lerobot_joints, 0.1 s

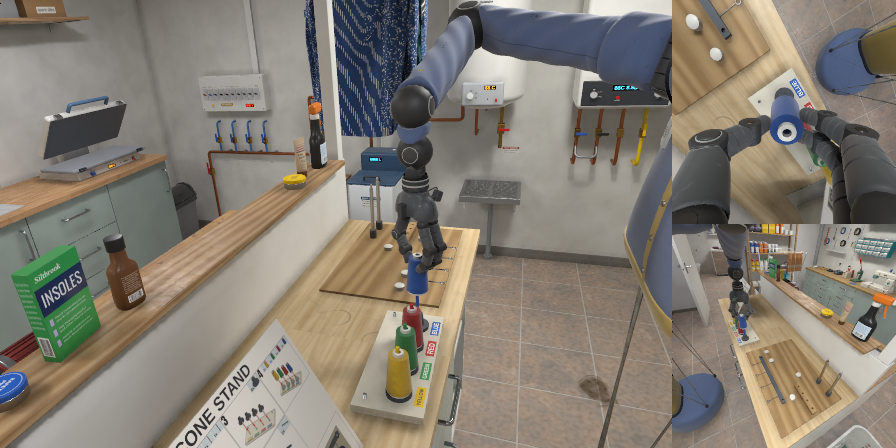R joints 103 42 -116 129 -71 -2 29, 574 -194 1073, -1 0 -100, -82 58 1, 34, tips 0 -28 177, 15 29 178, -15 28 178. Torso joints 886. Base. Camera 376 784 1600, 35 -85 -39, -94 -35 -7
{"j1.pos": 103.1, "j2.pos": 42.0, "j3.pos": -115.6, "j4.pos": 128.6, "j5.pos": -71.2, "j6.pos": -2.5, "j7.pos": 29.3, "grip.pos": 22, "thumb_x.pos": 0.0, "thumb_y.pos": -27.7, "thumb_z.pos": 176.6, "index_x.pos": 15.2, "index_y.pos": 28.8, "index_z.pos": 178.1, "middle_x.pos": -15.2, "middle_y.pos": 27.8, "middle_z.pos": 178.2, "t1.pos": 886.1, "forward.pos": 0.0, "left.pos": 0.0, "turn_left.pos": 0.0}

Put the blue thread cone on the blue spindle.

{"j1.pos": 100.5, "j2.pos": 41.5, "j3.pos": -117.1, "j4.pos": 127.4, "j5.pos": -69.5, "j6.pos": -5.6, "j7.pos": 28.3, "grip.pos": 12, "thumb_x.pos": 0.0, "thumb_y.pos": -20.8, "thumb_z.pos": 174.5, "index_x.pos": 15.2, "index_y.pos": 24.0, "index_z.pos": 177.2, "middle_x.pos": -15.2, "middle_y.pos": 22.1, "middle_z.pos": 177.1, "t1.pos": 884.9, "forward.pos": 0.0, "left.pos": 0.0, "turn_left.pos": 0.0}
